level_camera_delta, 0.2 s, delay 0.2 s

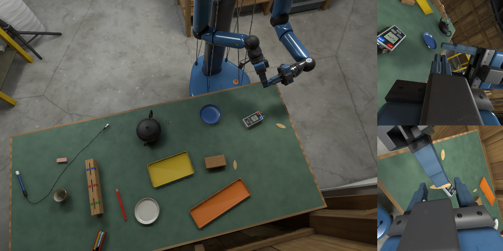R 401 1112 634, 42 67 -62, -10 -64 -76, 62. L 421 1110 630, -90 20 -38, -41 -67 62, 3. Base. Camera 1286, 0 94 33, 100 0 0

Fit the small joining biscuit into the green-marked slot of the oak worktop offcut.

R478489512 L500500500500500500497 B500500500
